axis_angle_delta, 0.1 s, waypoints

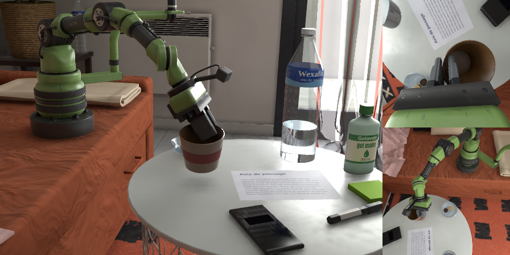R 505 136 561, 39 35 -85, 62 -79 -4, 13. Camera 1236 -447 870, -77 56 -31, 59 81 1

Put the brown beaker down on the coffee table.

position: 1.2 -1.1 -3.1; rotation: -0.67 -0.74 0.11 9.0; gripper: 0.0
